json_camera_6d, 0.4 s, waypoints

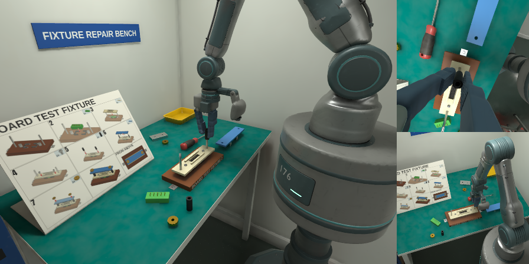R 42 6 847, 0 90 43, 83 24 -50, 17. Base. Camera 483, 0 -90 -43
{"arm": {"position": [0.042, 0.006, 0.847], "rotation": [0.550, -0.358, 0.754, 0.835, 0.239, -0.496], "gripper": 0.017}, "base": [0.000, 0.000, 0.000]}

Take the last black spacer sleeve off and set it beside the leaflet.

{"arm": {"position": [-0.004, -0.024, 0.838], "rotation": [0.693, -0.310, 0.650, 0.721, 0.300, -0.625], "gripper": 0.014}, "base": [0.000, 0.000, 0.000]}
